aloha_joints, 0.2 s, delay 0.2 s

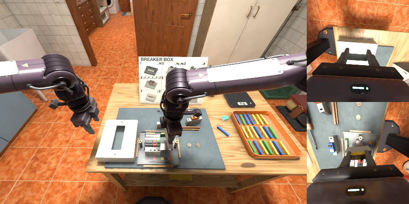R joints 108 24 -113 112 -70 9 78, 408 -67 146, 0 -1 -100, -99 -15 0, 42. L joints 124 55 -129 116 -72 13 57, 429 263 173, 0 0 -100, 100 -1 0, 54. Torso joints 751. Base. Camera 135 3 651, 67 1 -74, 1 -100 0
[2.173, 0.954, -2.258, 2.032, -1.260, 0.219, 0.987, 0.49, 1.893, 0.416, -1.968, 1.963, -1.229, 0.165, 1.370, 0.38, 0.751, 0.000, 0.000, 0.000]

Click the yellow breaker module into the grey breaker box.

[2.174, 0.955, -2.258, 2.035, -1.260, 0.218, 0.988, 0.49, 1.794, 0.356, -1.976, 1.922, -1.196, 0.074, 1.541, 0.30, 0.751, 0.000, 0.000, 0.000]
